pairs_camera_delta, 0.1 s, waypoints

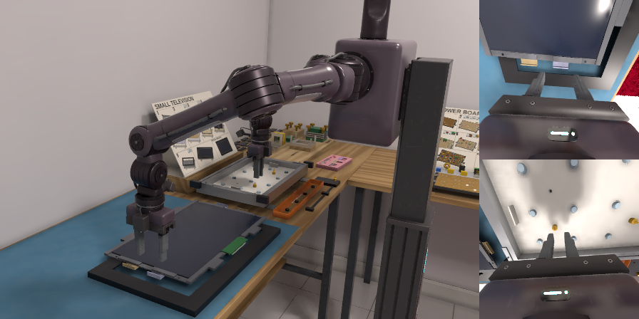R 70 54 1703, -3 95 30, 47 -25 85, 21. L -214 227 1099, -3 95 30, 88 17 -44, 56. Base. Camera 604, 3 -96 -29

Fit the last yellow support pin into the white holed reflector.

R: position x=+59 y=-18 z=+24 rotation rx=+0.1 ry=-0.1 rz=+0.2 | L: position x=+0 y=+0 z=+0 rotation rx=+0.0 ry=+0.0 rz=+0.1 | base forward=+0 left=+0 turn_left=+0.0
